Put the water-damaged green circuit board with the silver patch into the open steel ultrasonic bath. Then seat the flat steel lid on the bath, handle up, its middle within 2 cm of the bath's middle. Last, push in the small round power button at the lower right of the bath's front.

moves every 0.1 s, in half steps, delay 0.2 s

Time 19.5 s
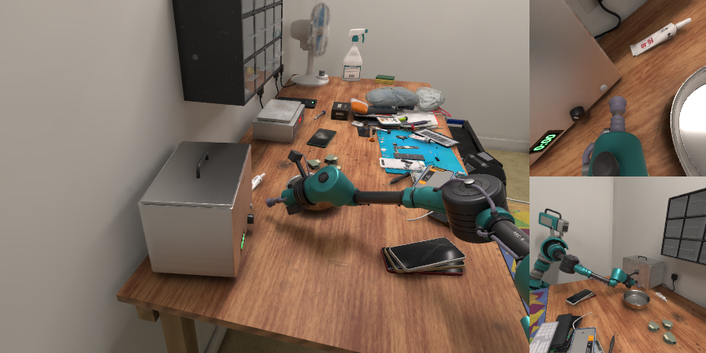C531 R501632438424553538556522580040e589592376

R480508500
R462516503
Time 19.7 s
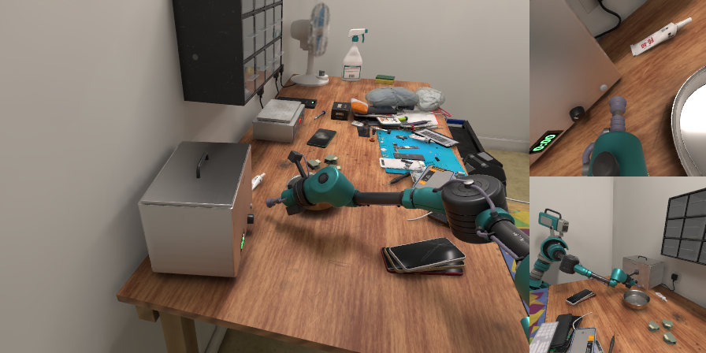C531 R501632438424553538556521580040e589592376

R460516503
R466508501
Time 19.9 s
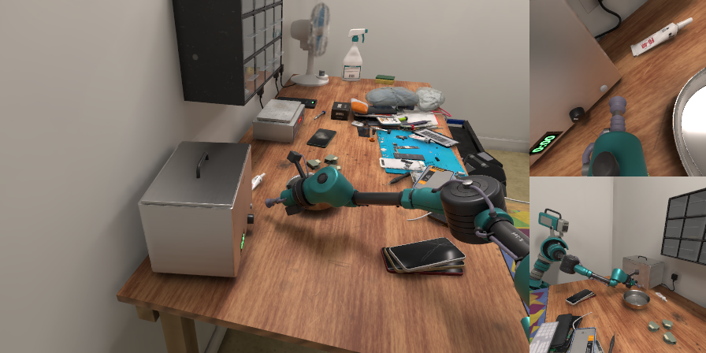C531 R498634438424553538556521580040e584595376

R474504502
R478502502
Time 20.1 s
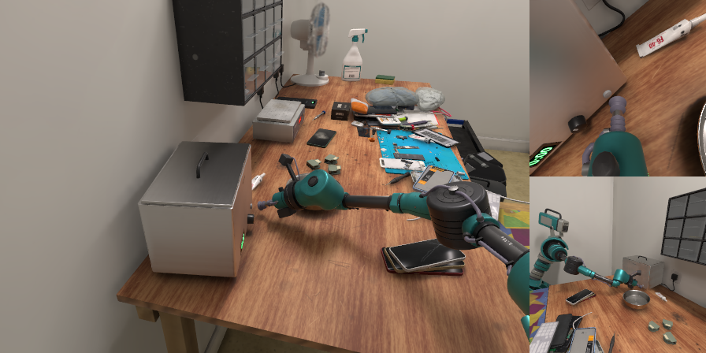C531 R494635438424553538556522580040e582596376

R488500501
hold
